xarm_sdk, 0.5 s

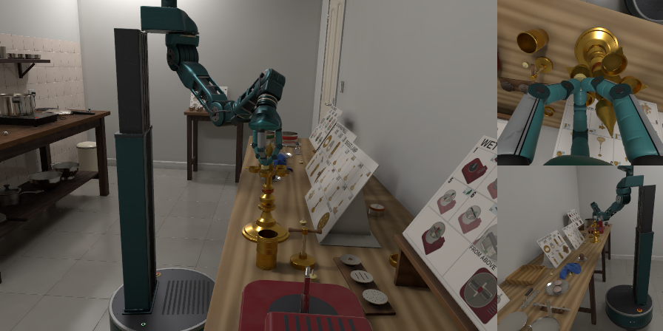R 359 -505 258, 4 -7 -100, 42 91 -5, 0, tips 0 -8 151, 9 5 152, -6 4 152. Base. Camera 194 -1569 535, 10 96 -26, 99 -10 4
arm.set_servo_cartesian([358.9, -505.2, 258.4, -177.2, 3.9, 155.3])
arm.set_gripper_position(3)
arm.move_thumb(0.0, -8.3, 151.3)
arm.move_index(8.6, 5.0, 151.8)
arm.move_middle(-6.4, 3.7, 151.7)
base.move(0.0, 0.0, 0.0)

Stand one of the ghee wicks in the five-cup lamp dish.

arm.set_servo_cartesian([359.3, -505.5, 239.8, -177.1, 4.4, 155.3])
arm.set_gripper_position(0)
arm.move_thumb(0.0, -0.4, 146.8)
arm.move_index(1.6, -1.0, 147.8)
arm.move_middle(1.4, -4.2, 145.9)
base.move(-0.2, 0.0, 0.0)
